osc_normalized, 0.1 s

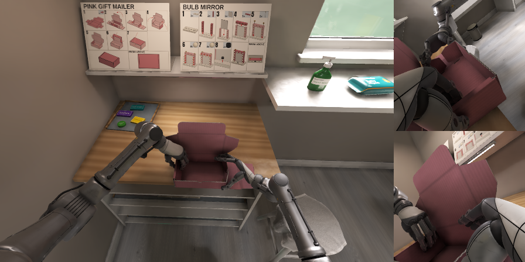R 555 -82 825, -3 95 -32, 93 14 34, 104, tips 8 -20 127, 24 109 136, 7 114 135, -6 111 130. L 584 115 809, 0 0 -100, 6 100 0, 12, tips 17 -41 133, 25 -70 135, 7 -69 135, -11 -68 133. Base. Head 2 45. Camera 134 3 1492, 71 3 -70, 4 -100 0

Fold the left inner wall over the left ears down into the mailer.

[0.000, 0.000, 0.000, 0.000, 0.000, 0.000, -1.00, 0.000, 0.000, 0.000, 0.000, 0.000, 0.000, 0.000, 0.000, 0.000, 0.000, 0.000, 0.000, 0.000, 0.000, 0.000, 0.000, 0.000, 0.000, 1.00, 0.000, 0.000, 0.000, 0.000, 0.000, 0.000, 0.000, 0.000, 0.000, 0.000, 0.017, -0.007, 0.000, 0.000, 0.000, 0.000, 0.000]
